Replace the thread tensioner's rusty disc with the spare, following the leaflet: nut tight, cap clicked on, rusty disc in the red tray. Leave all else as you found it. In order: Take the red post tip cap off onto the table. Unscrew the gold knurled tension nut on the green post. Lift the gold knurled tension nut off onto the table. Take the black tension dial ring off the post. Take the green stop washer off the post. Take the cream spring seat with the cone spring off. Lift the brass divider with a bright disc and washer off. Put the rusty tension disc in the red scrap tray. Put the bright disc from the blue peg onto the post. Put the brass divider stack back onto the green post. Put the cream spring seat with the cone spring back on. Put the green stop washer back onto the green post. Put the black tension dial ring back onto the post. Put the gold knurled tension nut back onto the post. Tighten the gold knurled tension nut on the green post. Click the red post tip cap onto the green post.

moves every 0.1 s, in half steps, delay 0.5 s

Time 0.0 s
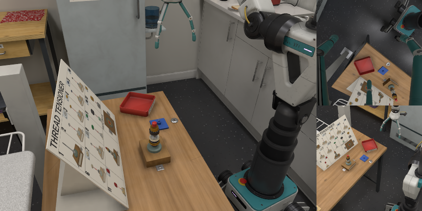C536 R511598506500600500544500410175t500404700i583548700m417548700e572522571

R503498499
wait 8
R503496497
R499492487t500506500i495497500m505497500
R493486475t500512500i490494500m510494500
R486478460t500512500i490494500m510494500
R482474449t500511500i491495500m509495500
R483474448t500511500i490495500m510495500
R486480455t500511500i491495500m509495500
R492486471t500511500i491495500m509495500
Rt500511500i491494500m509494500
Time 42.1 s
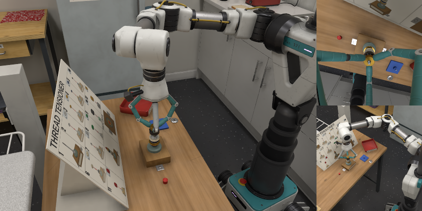C536 R497637404500600500462500593020t500484666i515508666m486508666e506573492

R503496499498354499500
R503496499500354500500
R503496499499354502500
R504496500500358500500
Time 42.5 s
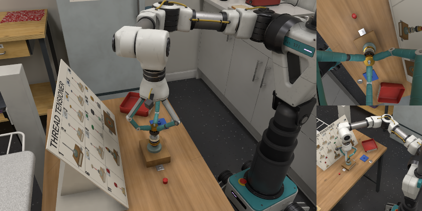C536 R497637404500600500407500536020t500484666i514508666m486508666e506573492

R504496500500378500500
R504496500500404500500
R504496500500440500500
R504496500500468500500
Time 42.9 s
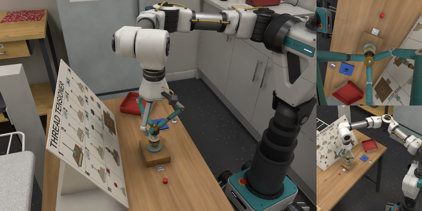C536 R497637404500600500410500456020t500484666i514508666m486508666e506575492

hold
hold
hold
hold
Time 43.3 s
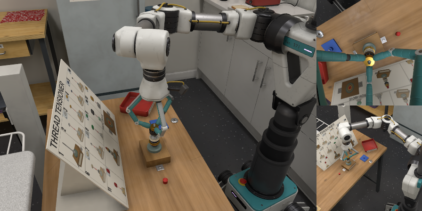C536 R497637404500600500447500415020t500484666i514508666m486508666e506575492

Rt500503499i496497498m504497498
Rt500501500i499500500m501500500
Rt500499500i501500500m499500500
Rt500498500i502501500m499501500
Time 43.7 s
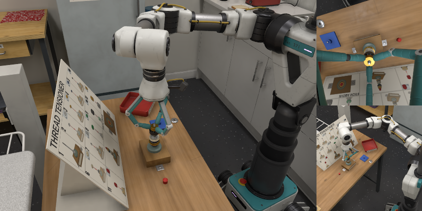C536 R497637404501600500455500411023t500482666i515509667m484510667e506575492

Rt500497499m499501499
Ri502501500m498501500
Rm498501500
Ri502501500
R501498498500512500500t500499501
R503498499500534500500t500498501
R503498499500566500500t500498501e500494500
R503498499502600501500t500499501i501500501m499500501
R503496499502626501500
R503498499500638500500
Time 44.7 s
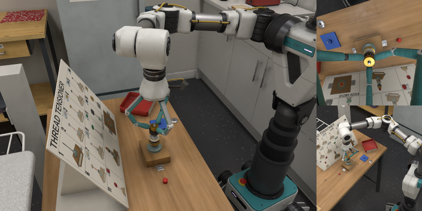C536 R497637404500600500454500411028t500480666i518510667m482511667e506575492

R503498499499644502500
R502498501499644502500
R503496499500646500500
R503496499500644500500
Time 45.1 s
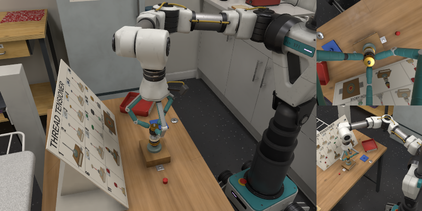C536 R497637404500600500418501442031t500478667i519511668m481511668e506574492

R503498499500646500500
R503498499500644500500
R504498500500646500500e500494504
R503498499500644500500
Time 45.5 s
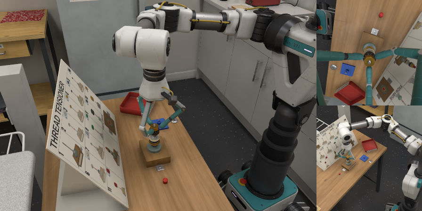C536 R497637404500600500402500519031t500478667i519511668m481511668e506574492

R503498499502646501500
R504498500502644501500
R504498500502646501500
R504496500500644500500
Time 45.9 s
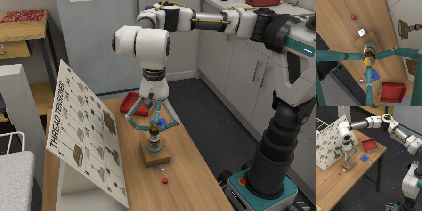C536 R497637404500600500447500585031t500478667i519511668m481511668e506573492

R503496499500646500500
R503498499500644500500
R503498499500646500500e501490503
R503498499502644501500
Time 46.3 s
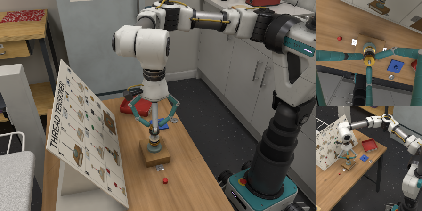C536 R497637404500600500516500599031t500478667i519511668m481511668e507572492

R502496501502646501500
R503498499500644500500
R503498499500646500500
R503498499500646500500
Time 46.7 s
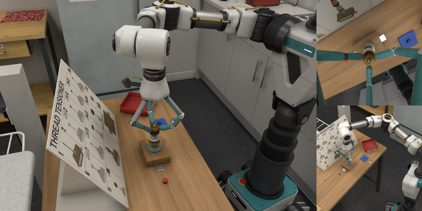C536 R497637404500600500583500556031t500478667i519511668m481511668e507571492

R503498499500646500500
R503498499500644500500
R503498499500632500500
R502496501500610500500
